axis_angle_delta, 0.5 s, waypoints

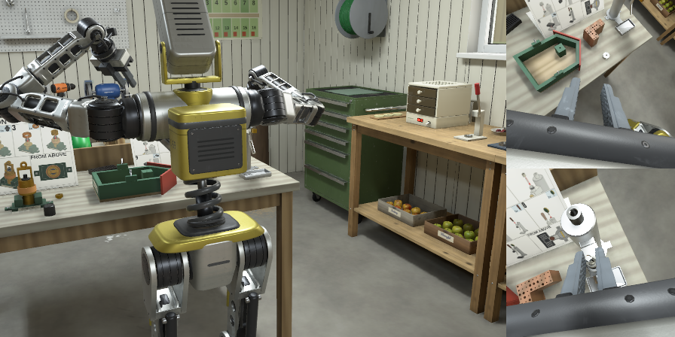R 618 -416 258, 63 -10 -77, -17 -99 0, 15. L 369 106 427, 45 -50 -74, -74 -67 0, 30. Base. Camera -1217 391 580, 88 -39 -27, -41 -91 -1

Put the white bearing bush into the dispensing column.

right position: 0.0 0.0 -1.6; gripper: 0.0
left position: 0.0 0.0 0.0; rotation: 0.39 0.92 0.01 0.1
base: 0.0 0.0 0.0
